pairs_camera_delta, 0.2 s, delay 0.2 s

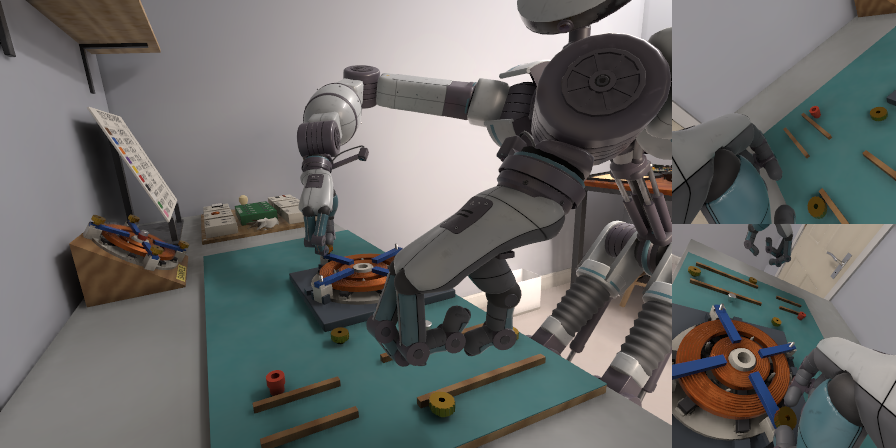R -22 56 781, 8 96 25, -21 27 -94, 13, tips 24 35 133, 26 81 135, 9 54 91. L 106 131 358, 9 96 25, 98 -13 14, 19, tips 24 -31 133, 25 -86 135, 9 -54 93. Base. Camera 313, -9 -97 -25

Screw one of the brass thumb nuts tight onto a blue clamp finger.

R: position x=+0 y=+1 z=-1 rotation rx=-2.9 ry=-26.1 rz=-7.2 grip=-1 thumb thumb_x=+0 thumb_y=+0 thumb_z=+0 index index_x=+0 index_y=-1 index_z=+0 middle middle_x=+0 middle_y=+0 middle_z=+0 | L: position x=+0 y=+1 z=+0 rotation rx=+0.1 ry=+0.0 rz=+0.0 grip=+1 thumb thumb_x=+0 thumb_y=+0 thumb_z=+1 index index_x=+0 index_y=+0 index_z=+0 middle middle_x=+0 middle_y=+0 middle_z=+0 | base forward=+0 left=+0 turn_left=+0.0
